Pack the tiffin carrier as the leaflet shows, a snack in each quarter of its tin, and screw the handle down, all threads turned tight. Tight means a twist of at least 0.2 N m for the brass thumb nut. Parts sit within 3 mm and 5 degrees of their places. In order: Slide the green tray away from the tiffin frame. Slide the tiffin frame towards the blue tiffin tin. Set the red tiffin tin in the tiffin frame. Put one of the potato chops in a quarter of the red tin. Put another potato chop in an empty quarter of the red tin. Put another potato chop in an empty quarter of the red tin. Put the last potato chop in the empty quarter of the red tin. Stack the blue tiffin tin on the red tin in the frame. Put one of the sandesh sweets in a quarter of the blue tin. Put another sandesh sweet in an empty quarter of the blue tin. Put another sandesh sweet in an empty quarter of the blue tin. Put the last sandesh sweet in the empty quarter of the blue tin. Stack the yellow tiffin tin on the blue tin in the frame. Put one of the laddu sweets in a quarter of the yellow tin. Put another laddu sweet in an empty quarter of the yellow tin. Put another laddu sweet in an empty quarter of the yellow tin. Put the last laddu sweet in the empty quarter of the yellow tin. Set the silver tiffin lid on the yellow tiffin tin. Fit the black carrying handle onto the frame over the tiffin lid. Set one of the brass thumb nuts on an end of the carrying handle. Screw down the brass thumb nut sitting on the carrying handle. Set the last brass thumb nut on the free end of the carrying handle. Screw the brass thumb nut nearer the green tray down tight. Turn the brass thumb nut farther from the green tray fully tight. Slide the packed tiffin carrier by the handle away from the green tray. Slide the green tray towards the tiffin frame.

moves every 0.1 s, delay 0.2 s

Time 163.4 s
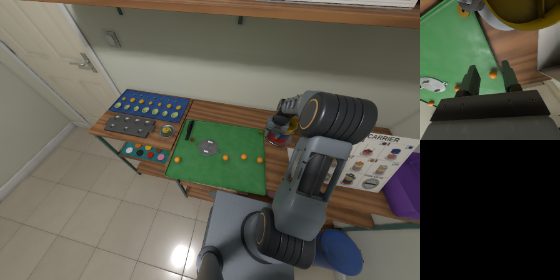C556 R580656365500600500591500458044e562551302 E514555

R489521463500510500500
R494514474500506501500
R497508484500504501500
R499504493
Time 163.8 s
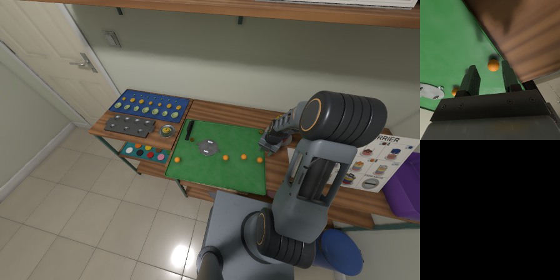C556 R573667347500600500580500440044e560548298 E514555

hold
hold
hold
hold
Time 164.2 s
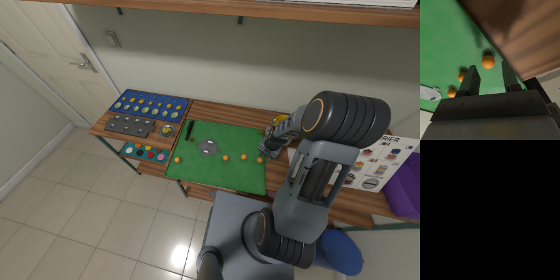C556 R572669342500600500577500437044e560547298 E514555

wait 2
R497506502
R495513504
R496519504
R499521501500500500497
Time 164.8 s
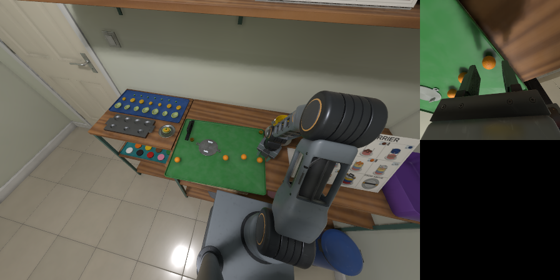C556 R571671343500600500577500437044e560548299 E514555

R500518500
R500513500
R500507501500500500497
R500503500
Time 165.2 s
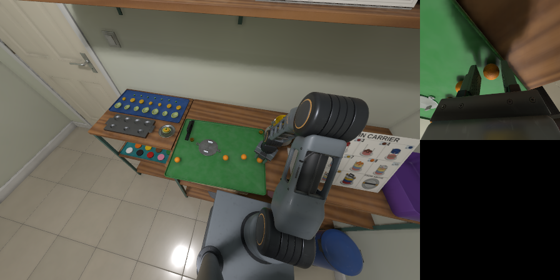C556 R571679343500600500577500437041e561553304 E514555

R500501500500500500497
hold
R500500500500500500497
hold
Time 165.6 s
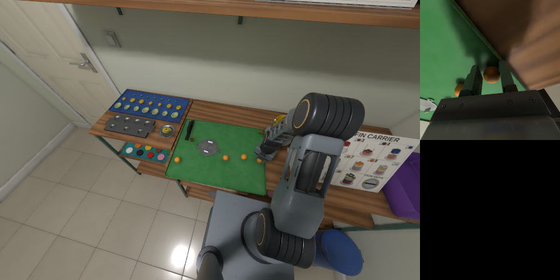C556 R571680344500600500577500437035e561554306 E514555

R500500500500500500497
hold
R500500500500500500497
R500500500500500500497
R500500500500500500497
hold
R500500500500500500497
hold
R501498500
R501491501
